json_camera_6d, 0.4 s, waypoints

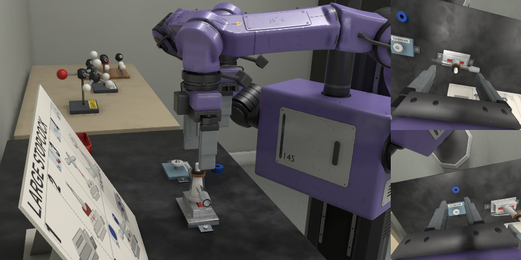R 55 -26 1053, -3 95 32, 28 32 -91, 40. L 6 41 857, -3 95 32, 28 32 -91, 92. Base. Camera 444, 3 -95 -32
{"right": {"position": [0.055, -0.026, 1.053], "rotation": [0.960, -0.061, 0.274, 0.279, 0.316, -0.907], "gripper": 0.040}, "left": {"position": [0.006, 0.041, 0.857], "rotation": [0.960, -0.060, 0.272, 0.277, 0.316, -0.907], "gripper": 0.092}, "base": [0.000, 0.000, 0.000]}

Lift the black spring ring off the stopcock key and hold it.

{"right": {"position": [0.055, -0.027, 1.053], "rotation": [0.959, -0.062, 0.276, 0.281, 0.315, -0.906], "gripper": 0.040}, "left": {"position": [0.005, 0.067, 0.866], "rotation": [0.960, -0.067, 0.273, 0.280, 0.320, -0.905], "gripper": 0.031}, "base": [0.001, 0.000, 0.000]}
